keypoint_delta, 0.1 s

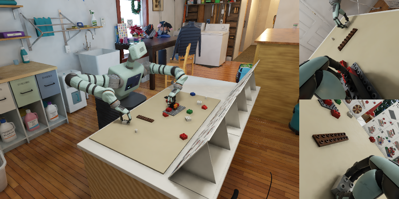R -170 631 1058, 0 100 0, 94 0 -35, 25, tips 12 20 104, 19 58 105, 5 58 105. L 148 606 1250, 0 100 -1, 64 1 77, 38, tips 11 -6 104, 13 -76 105, 5 -38 53. Base. Camera 1459, -1 41 91, 100 2 0

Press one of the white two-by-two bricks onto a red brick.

R508480503515500495487500505t503531487i498482494m500485494 L502501500490500490508500511t500498500i500502500m500500500 B500500500
